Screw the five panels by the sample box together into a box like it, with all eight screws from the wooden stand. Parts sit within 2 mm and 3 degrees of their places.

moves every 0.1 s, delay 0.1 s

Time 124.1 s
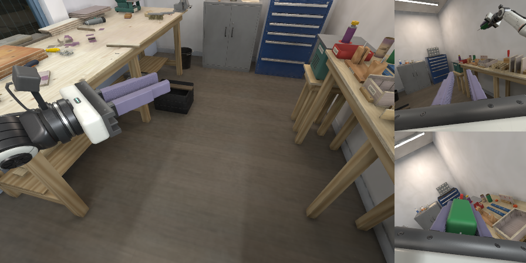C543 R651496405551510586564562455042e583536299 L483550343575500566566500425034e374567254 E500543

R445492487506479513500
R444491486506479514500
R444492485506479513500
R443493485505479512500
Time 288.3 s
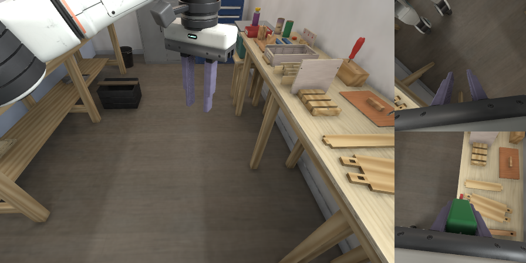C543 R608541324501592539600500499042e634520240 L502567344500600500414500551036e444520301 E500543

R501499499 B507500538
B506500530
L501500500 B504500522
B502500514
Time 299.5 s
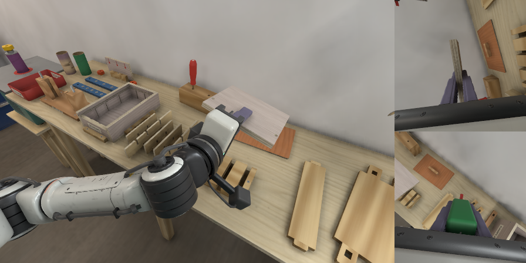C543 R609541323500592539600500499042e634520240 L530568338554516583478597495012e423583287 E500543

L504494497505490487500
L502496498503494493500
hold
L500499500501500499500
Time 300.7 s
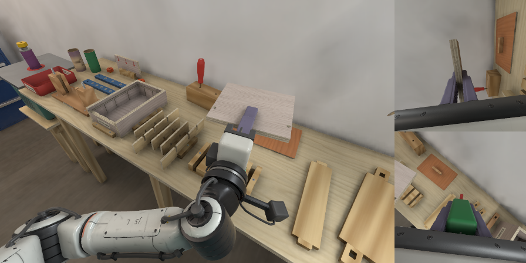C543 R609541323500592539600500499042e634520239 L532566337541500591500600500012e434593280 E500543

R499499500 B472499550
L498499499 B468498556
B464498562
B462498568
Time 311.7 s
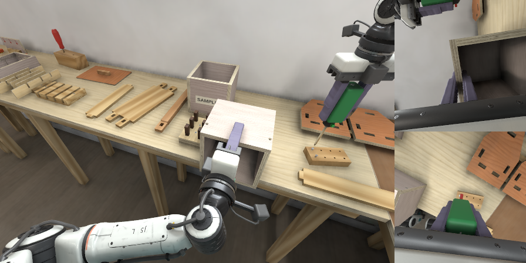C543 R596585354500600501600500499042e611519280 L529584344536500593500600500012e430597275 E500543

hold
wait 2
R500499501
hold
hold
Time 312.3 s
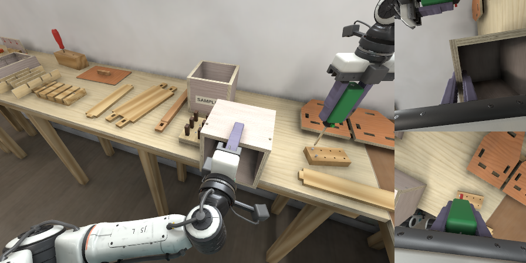C543 R596585354500600501600500499042e611519280 L529583344536500593500600500012e430597275 E500543

hold
R500503500
R500506500499500500500
R500507500
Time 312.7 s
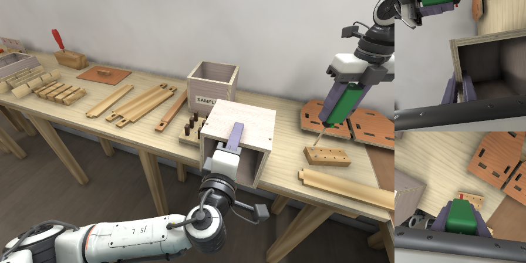C543 R596586354500600501600500499042e611519280 L529584344536500593500600500012e430597275 E500543

R500507500
R500506500
R501506500
R501505500
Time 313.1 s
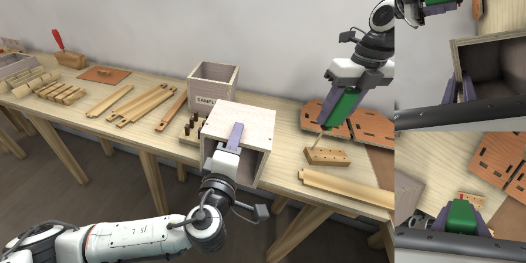C543 R596589354500600501600500499042e611521280 L529584344536500593500600500012e431597275 E500543

hold
hold
R501503500
R501493500
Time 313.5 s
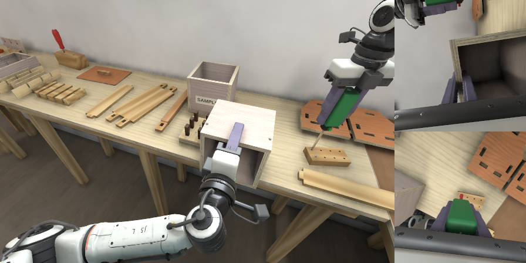C543 R596589354500600501600500499042e612521280 L529584344536500593500600500012e431597275 E500543

R500482500
R495473499
R490472495
R478472489500501501500e500485494
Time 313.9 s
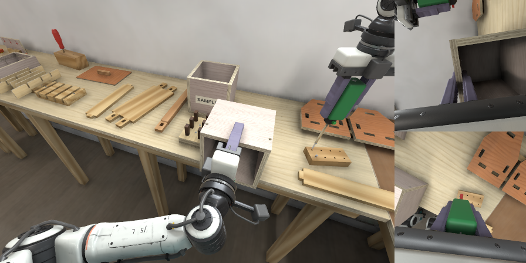C543 R596582354500600500600500499042e611518280 L529583344536500593500600500012e430597275 E500543

R467472484500502502500e500482492
R462470481500502502500
R461469481500502502500
R461468481500502502500
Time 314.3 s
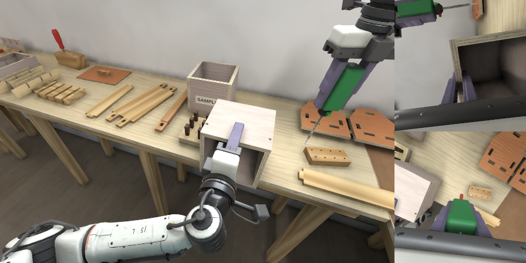C543 R581568346498600501600502496042e611511277 L529583344536500593500600500012e430597275 E500543

R462466482
R463465483500500501500
R464465483e486480500
R463468483499499500500e482479501
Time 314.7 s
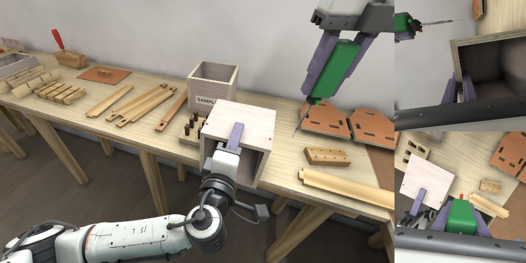C543 R564553339497600502600503495042e608505276 L529583344536500593500600500012e431597275 E500543

R462473484499498499500e478481504
R465483488499497498500e479486505
R473492491499497498500
R484501496
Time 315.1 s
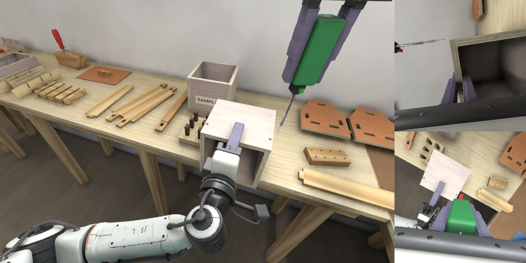C543 R550544333499600501600501498042e599497278 L529584344536500593500600500012e431597275 E500543

R494507498
R499506500500500500500
hold
hold
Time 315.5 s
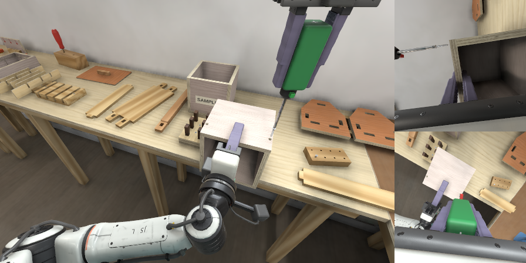C543 R545546331500600501600500499042e597496279 L529584344536500593500600500012e430597275 E500543

hold
hold
hold
R500502500
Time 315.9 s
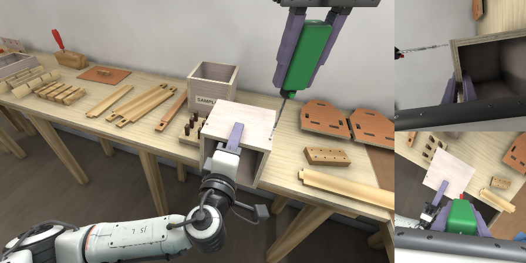C543 R546546331500600501600500499042e597496279 L529584344536500593500600500012e430597275 E500543

R500505500
R501508500
R501510500
R500511500
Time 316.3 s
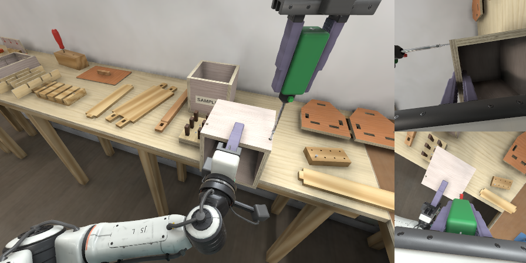C543 R546548331500600501600500499042e598497279 L529584344537500593500600500012e430597275 E500543

R500511500
R500510501
R500509501
hold
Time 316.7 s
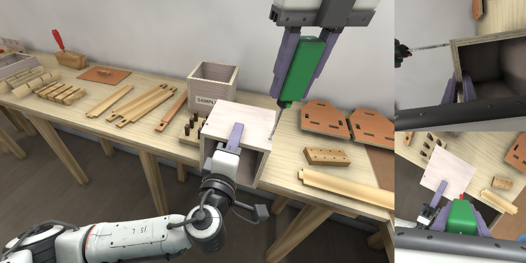C543 R546551331500600501600500499042e599499280 L529584344537500593500600500012e430597275 E500543

hold
R501508501
R501507501
hold
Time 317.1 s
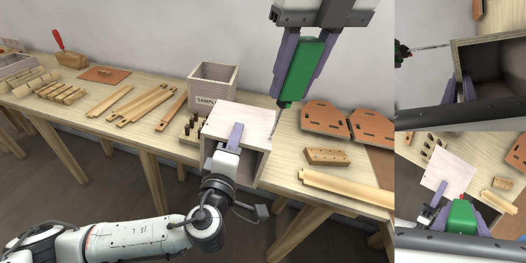C543 R546551331500600501600500499042e599499280 L529584344537500593500600500012e431597275 E500543

R501506501
hold
hold
hold
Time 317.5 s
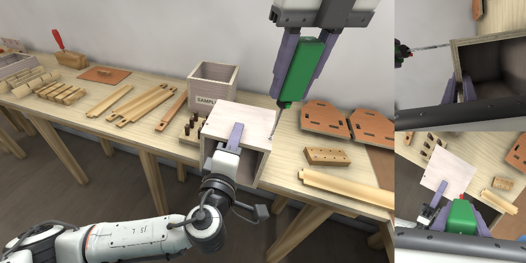C543 R546552331500600501600500499042e599499280 L529584344537500593500600500012e431597275 E500543

R501506501
hold
hold
R501506501
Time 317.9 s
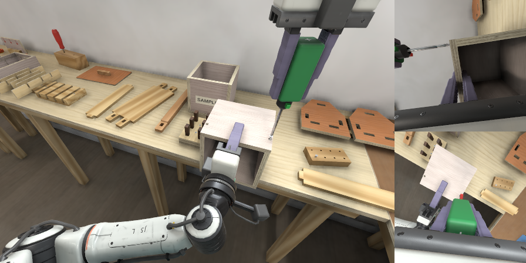C543 R546552331500600501600500499042e599499280 L529584344537500593500600500012e431597275 E500543

R501508501
R501510501
R501511501
R501511501
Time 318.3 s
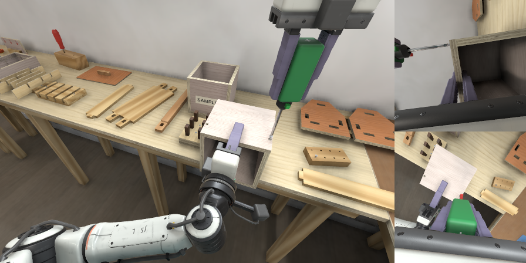C543 R546552332500600501600500499042e599500280 L529584344537500593500600500012e431597276 E500543

R501512501
hold
R501512501
hold
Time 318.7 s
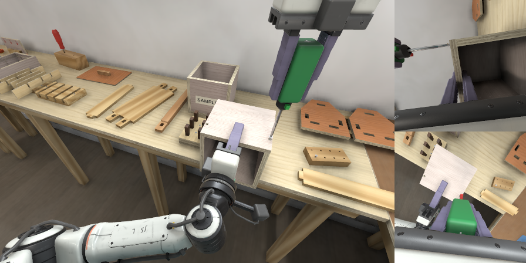C543 R546552331500600502600500500042e599500280 L529584344537500593500600500012e431597276 E500543

R501512501
hold
hold
hold
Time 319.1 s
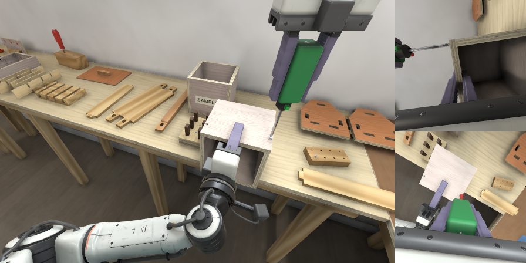C543 R546553331500600502600500500042e599500280 L529584344537500593500600500012e431597276 E500543

R501511501
hold
hold
R501511501
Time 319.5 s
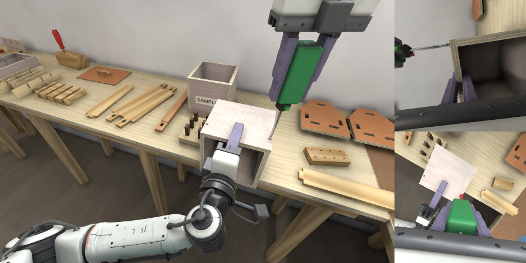C543 R546553331500600502600500500042e599500280 L529584344537500593500600500012e431597276 E500543

R501513501
R501515501
R501516502
R501517502
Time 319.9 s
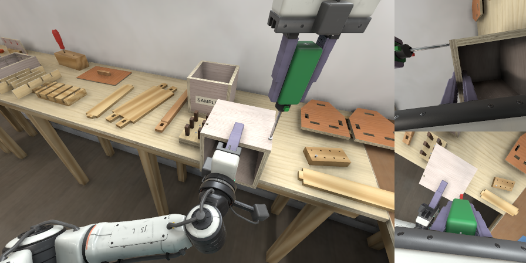C542 R546553331500600502600500500042e600500280 L529584344537500593500600500012e431597276 E500543

hold
hold
R501517502
R501517502
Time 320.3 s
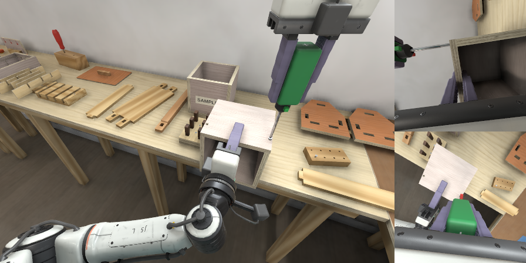C542 R545554332500600502600500500042e600500281 L529584344537500593500600500012e431597276 E500543

R501517502
R501517502
R501517501
R501517501
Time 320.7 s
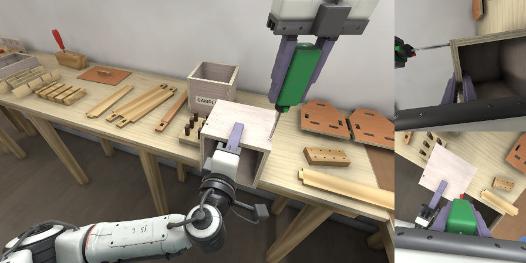C542 R545554332500600502600500500042e600500281 L529584344537500593500600500012e431597276 E500543

R501517502
R501517502
R501517502
hold
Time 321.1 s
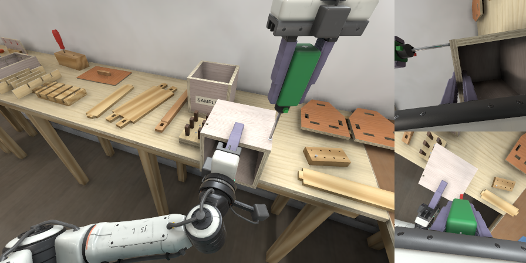C542 R545554332500600502600500500042e600501281 L529584344537500593500600500012e431597276 E500543

R501517502
R501517502
R501517502
R501518502
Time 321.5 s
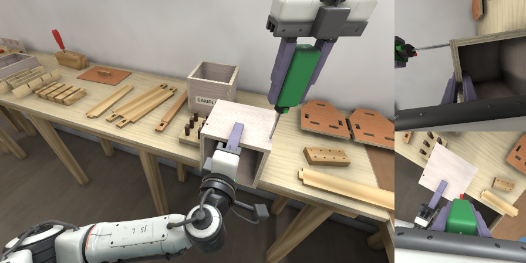C542 R545555332500600502600500501042e600501281 L529584344537500593500600500012e431597276 E500543

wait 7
R501505502
R504493503
R520494506500502500500
R537501510502499499500
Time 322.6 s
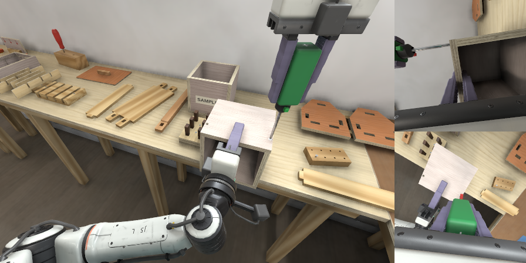C543 R546553331499600500600501499042e599500280 L529583344537500593500600500012e431597275 E500543

R544513513501498501500
R545522515500498503500e524516490
R544527515499499503500e521517491
R543529515498500503500e516518494
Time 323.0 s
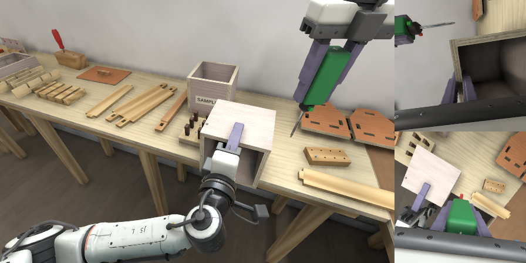C543 R564558336498600502600502501042e609506276 L529583344537500593500600500012e430597275 E500543

R543529515499500501500
R544527515500501498500
R543525515501502496500
R539524513501502496500
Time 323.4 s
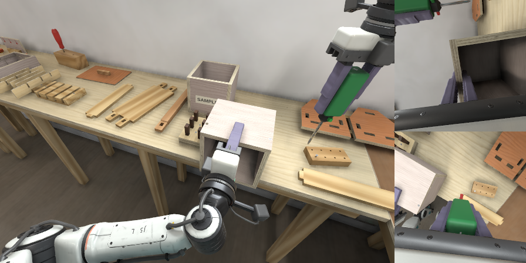C543 R581570342495600500600505501042e615514274 L529583344537500593500600500012e430597275 E500543

R527522509
R515521505500500498500
R506519503e501504500
R501516501e501502499
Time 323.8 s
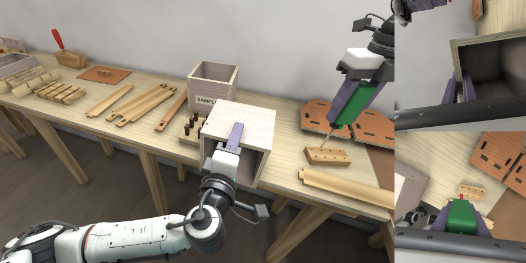C543 R596581347500600500600500499042e616519275 L529583344537500593500600500012e430597275 E500543

R499509500
hold
hold
hold
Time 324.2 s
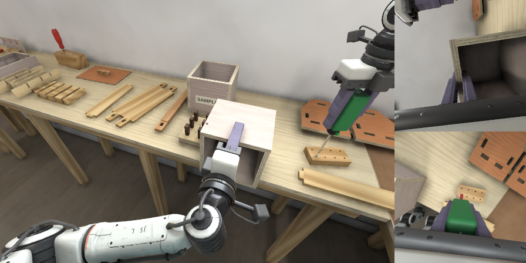C543 R596586347500600500600500499042e617519275 L529583344537500593500600500012e430597275 E500543

R500500500
R500502499501501501500
R500505499
R500506500
R499506501
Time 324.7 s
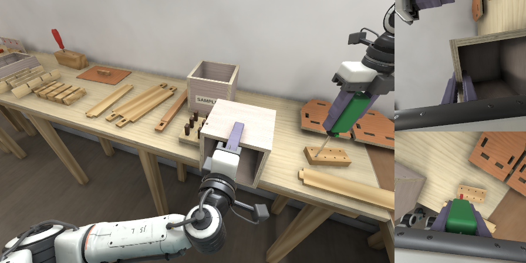C543 R596587346499600501600501499042e618520274 L529583344537500593500600500012e430597275 E500543

R499505500
R500505500
hold
hold
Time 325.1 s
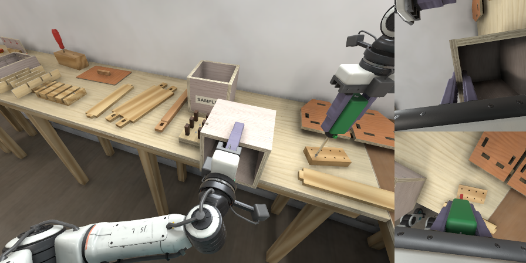C543 R596588347500600501600500499042e618521274 L529583344537500593500600500012e431597275 E500543

R501502500
R500492500
R500481500
R496471502501501500500
